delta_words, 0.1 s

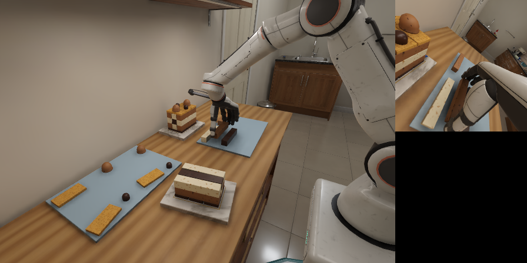R 111 447 882, 1 100 1, 50 -1 87, 136, tips 21 -17 174, 30 149 176, 6 147 178, -18 142 172, -39 143 148. Base. Camera 509, 0 47 88, 100 1 0

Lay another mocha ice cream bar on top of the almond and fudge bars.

R left 5 up 20 near 21 cw 5 close 7t500504500i500497501m500495501r500500500l500500500 B500500500
